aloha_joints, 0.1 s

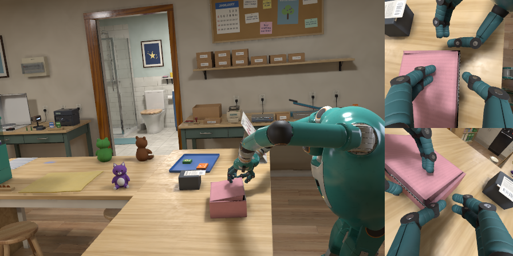R joints 50 58 -50 127 30 -60 120, 502 -112 97, 70 37 -62, 64 -70 30, 10, tips 0 -14 143, 12 14 145, -12 13 145. L joints 105 47 -98 102 95 -36 76, 490 -25 107, 20 -49 -85, -98 -6 -20, 53, tips 0 34 145, 12 -33 147, -12 -39 147. Torso joints 478. Base. Camera 479 1663 732, 13 -97 -21, -99 -11 -8
[1.836, 0.825, -1.718, 1.774, 1.656, -0.625, 1.320, 0.42, 0.000, 0.034, 0.145, 0.012, -0.033, 0.147, -0.012, -0.039, 0.147, 0.881, 1.019, -0.867, 2.218, 0.519, -1.055, 2.091, 0.08, 0.000, -0.014, 0.143, 0.012, 0.014, 0.145, -0.012, 0.013, 0.145, 0.478, 0.000, 0.000, 0.000]

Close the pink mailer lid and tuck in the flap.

[1.807, 0.806, -1.713, 1.721, 1.787, -0.641, 1.208, 0.41, 0.000, 0.036, 0.145, 0.012, -0.035, 0.147, -0.012, -0.032, 0.146, 0.868, 1.105, -0.859, 2.267, 0.509, -1.003, 2.066, 0.14, 0.000, -0.018, 0.146, 0.012, 0.017, 0.146, -0.012, 0.017, 0.146, 0.477, 0.000, 0.000, 0.000]
